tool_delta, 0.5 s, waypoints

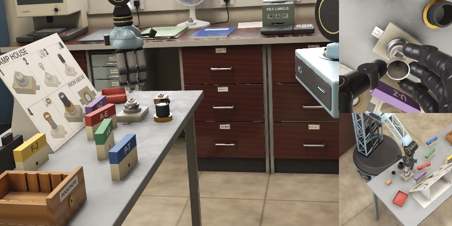R -159 417 1731, 0 100 1, 30 1 -95, 29, tips 0 -24 175, 30 18 176, 0 29 179, -30 18 176. Camera 1337, -2 29 96, 100 8 0

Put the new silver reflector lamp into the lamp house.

R498501507500499499486t500508498i500500500m500486496r500501500
